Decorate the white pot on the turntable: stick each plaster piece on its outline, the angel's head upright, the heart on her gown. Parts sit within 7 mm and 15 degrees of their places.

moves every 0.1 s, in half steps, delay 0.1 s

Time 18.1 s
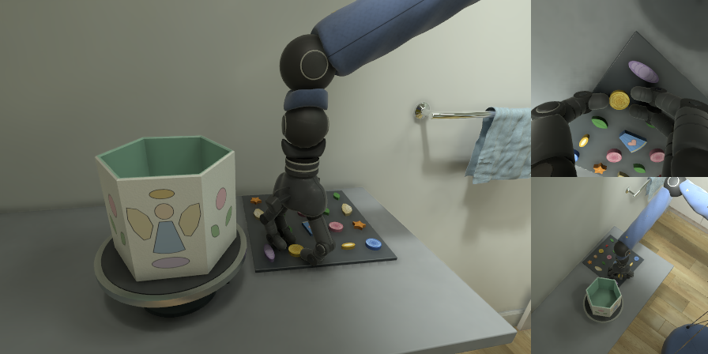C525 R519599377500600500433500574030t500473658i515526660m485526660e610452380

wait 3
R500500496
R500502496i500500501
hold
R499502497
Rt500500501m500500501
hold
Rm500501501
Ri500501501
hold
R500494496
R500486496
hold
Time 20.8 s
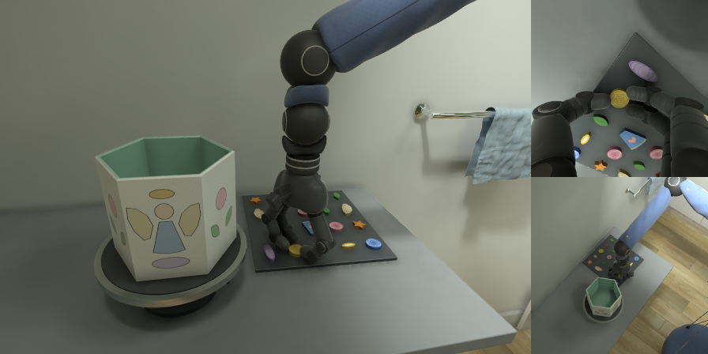C525 R520597377500600500433500574021t500476659i515519660m485521660e611452380

hold
R499500497
R499502497
R499502493
R502502486m500496498
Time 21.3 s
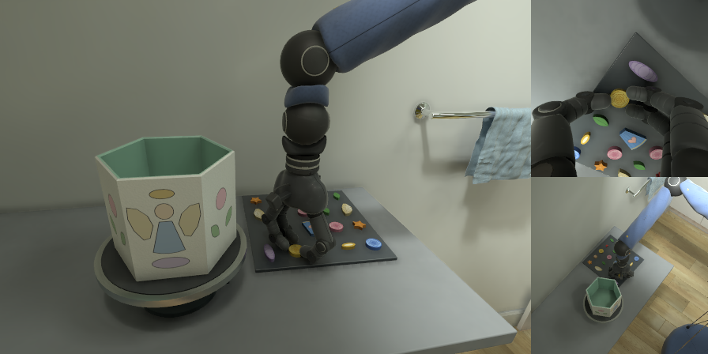C525 R520597377500600500433500574021t500476659i515519660m485521660e611452380

R505502474t500505498i500496498
R507502464m500495498
R505500463
R505500469
R503500477
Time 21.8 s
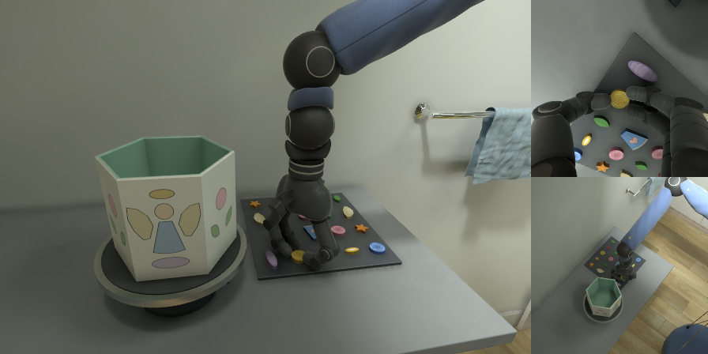C525 R521598371500600500433500574021t500476659i515519660m485521660e612453380

hold
hold
hold
Re494500499
R501496498
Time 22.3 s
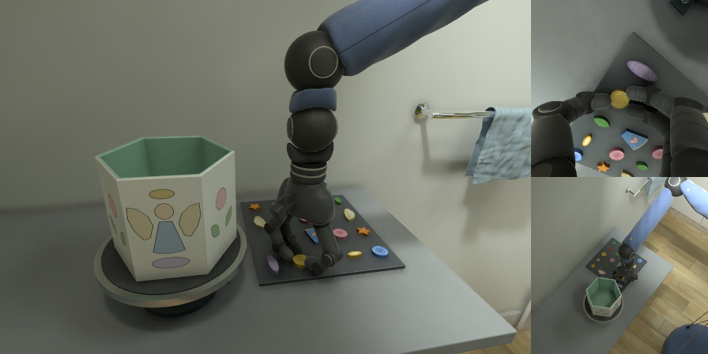C525 R521598369500600500433500574021t500476659i515519660m485521660e612453380

R501492498
R499486497t500504498i500498499m500496499
R499472497497500501500
R499464497491502505500
R496462498476506515500
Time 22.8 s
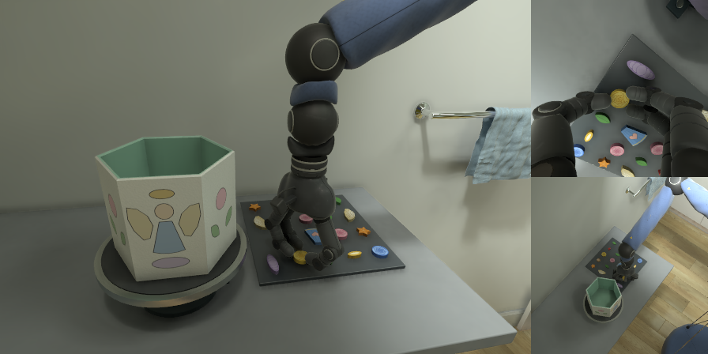C525 R521594368499600498433501574021t500476659i515519660m485521660e612451380

R488462501460508526500e589512496
R476458505451508537500e600526492
R460452506447508546500i500497499m500495498e593542488
R447448511447506551500t500505498e580554483
R437444518451506557500e559562485
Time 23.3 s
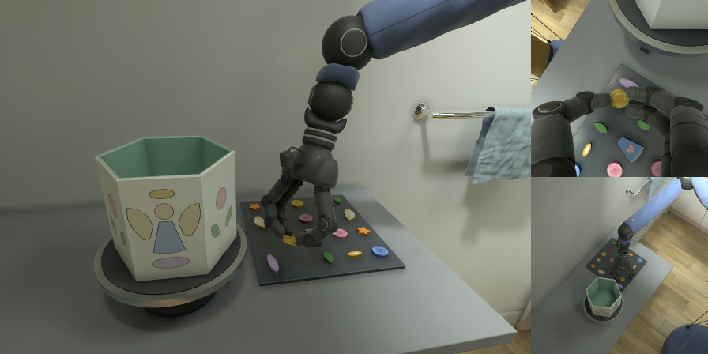C525 R514583369471588463436511576021t500476659i515519660m485521660e633455379

R436446522456504559500
R438446527461502564500
R442450531466502568500
R449458532471500570500
R458466530479500572500
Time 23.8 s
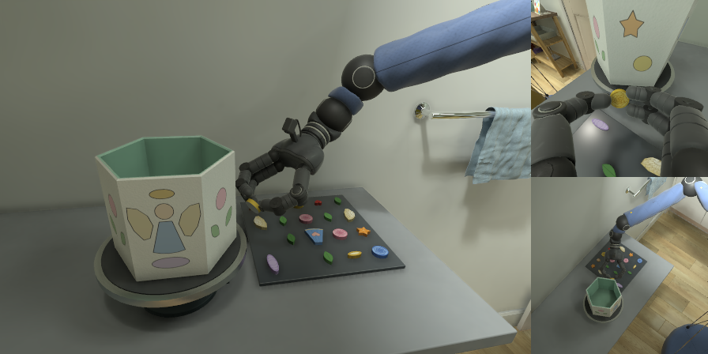C525 R497569375434544439433502574021t500476659i515519660m485521661e643472375

R468474523484502570500
R483486514491502560500
R491494505497502547500
R493498497499502528500
R491500490
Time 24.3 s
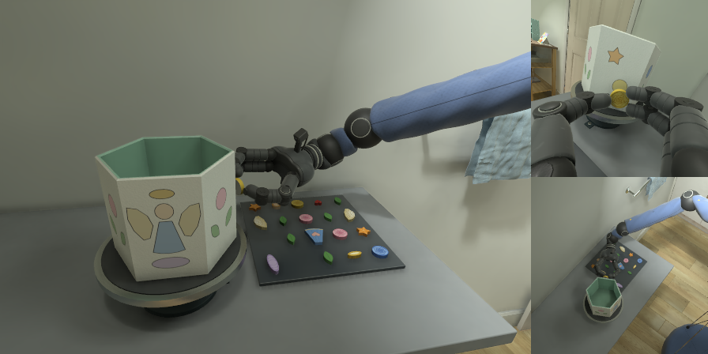C525 R492563380423503436437475574021t500476659i515519660m485521661e642497368

hold
R496498494499500502500
hold
Rt500504498i500498499m500496498
hold
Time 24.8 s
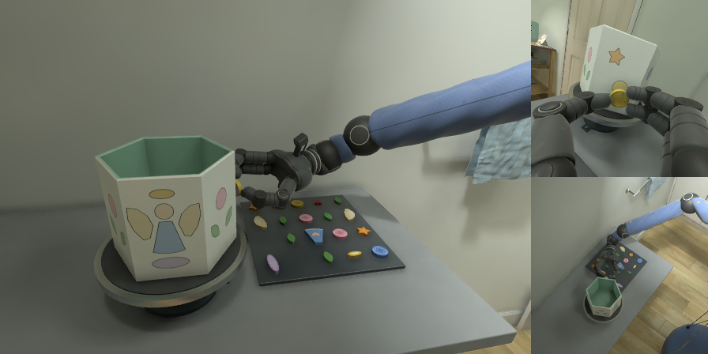C525 R491564379423500436438474574021t500476659i515519660m485521661e641500366

hold
R486494487500502500500
R474492475e489504500
R467494470
R472494474
R480496480
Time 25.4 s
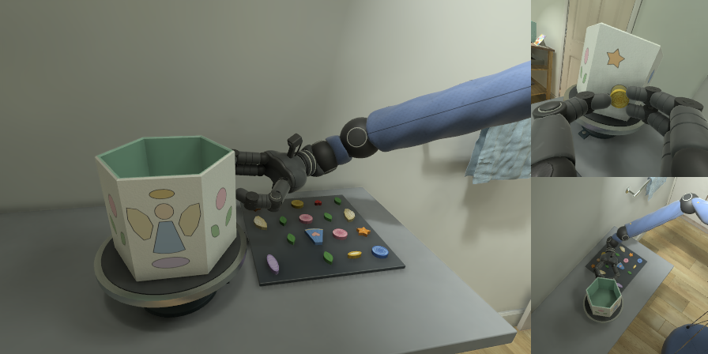C525 R486563376423500437439474575021t500476659i515519660m485521660e640500366

R488496488
R493498490
R494498493
R496498494
Rm500495498
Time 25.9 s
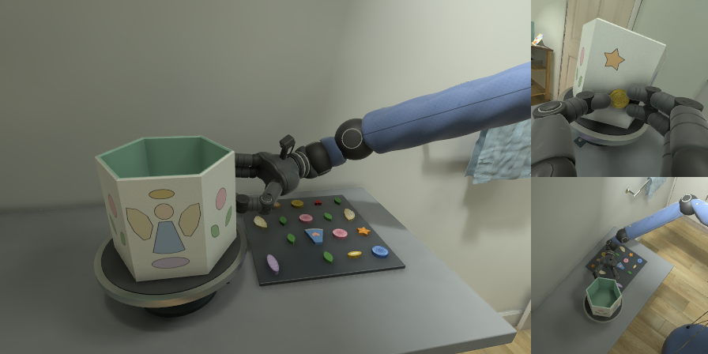C525 R483563373423500437439474575021t500476659i515519660m485521660e638502366

Rt500505498i500497499
hold
Rt500504498m500496498
Rt500501499i500499499m500498499
Rt500499500i500501500m500501500
Rt500498500i500502500m500502500
Rt500497500i500503500m500503500
R499496497t500498500i500503500
Ri500504500
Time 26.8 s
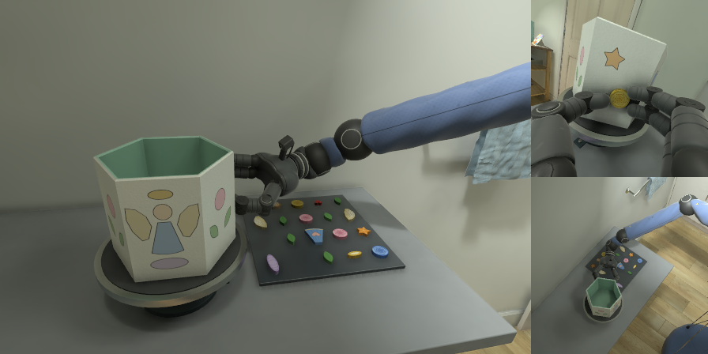C525 R483563373423500437439474575025t500474659i515521660m485523660e638502366

hold
R503496499t500501500
R512496507502502496500
R524498515504502491500
R538500519511504474500
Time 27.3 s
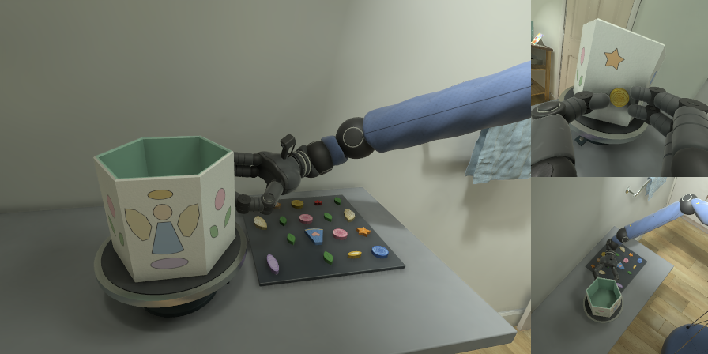C525 R484563374422501438439475575027t500474659i515524660m485524660e639501366

R552506516517504457500
R579516520523506447500
R600528520529504445500e549380524
R612532523530502448500e543388517
R610534523528502451500e532406512
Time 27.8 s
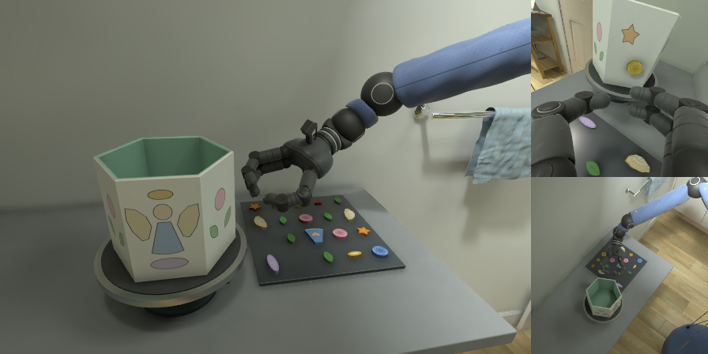C525 R503569380427542445435486575027t500475659i515524660m485524660e652479371

R610536523528500456500e525420507
R610534523530498457500
R610532523530496456500
R608532522532494457500
R608530522535494454500e500444504
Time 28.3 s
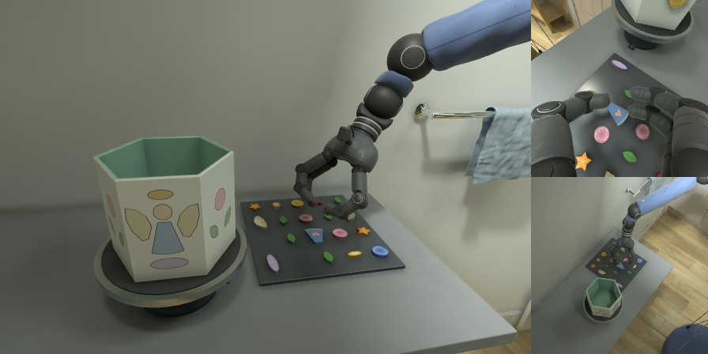C525 R533579387450577461432492573027t500475659i515524660m485524660e661459372

R607528521539492452500e487448510
R590522518542490449500e468452512
R569516513542488451500
R539508506536488457500
R517502501528490466500
